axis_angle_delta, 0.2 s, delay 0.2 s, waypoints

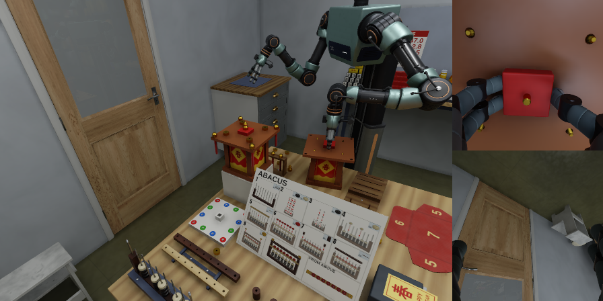R 541 -238 378, 56 0 -83, 0 100 0, 126, tips 0 -75 146, 12 74 147, -12 74 147. L 281 336 199, -1 -1 -100, 47 88 -1, 44, tips 0 30 145, 12 -31 147, -12 -31 147. Base. Camera 792 1291 795, -3 -86 -52, -99 9 -8

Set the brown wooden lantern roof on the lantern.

right position: 0.0 -0.1 0.0; rotation: -0.10 -0.91 0.41 0.2; index: 0.0 0.0 0.0; middle: 0.0 0.0 0.0
left position: -0.1 0.0 -0.5; rotation: -0.26 -0.45 -0.86 0.2; gripper: 3.0; thumb: 0.0 -2.5 -0.9; index: 0.0 2.2 -0.6; middle: 0.0 2.2 -0.6
base: 0.0 0.0 0.0
